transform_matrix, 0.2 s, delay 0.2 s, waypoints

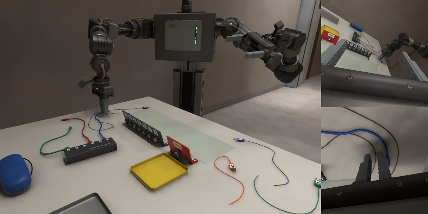R 631 -240 24, 0 0 -100, -45 -89 0, 14. L 534 303 306, 65 -76 -7, -66 -61 44, 110. Base. Camera 1401 285 363, -89 -30 -34, -32 95 0
right matrix: 0.891 -0.454 0.002 0.631 -0.454 -0.891 -0.001 -0.240 0.002 0.000 -1.000 0.024; gripper: 0.014
left matrix: 0.375 -0.664 0.647 0.534 0.237 -0.606 -0.759 0.303 0.896 0.437 -0.070 0.306; gripper: 0.110
base: 0.000 0.000 0.000

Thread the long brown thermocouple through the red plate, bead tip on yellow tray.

right matrix: 0.893 -0.449 0.006 0.631 -0.449 -0.893 0.006 -0.240 0.003 -0.008 -1.000 0.010
left matrix: 0.374 -0.664 0.647 0.534 0.237 -0.606 -0.759 0.303 0.897 0.437 -0.070 0.307
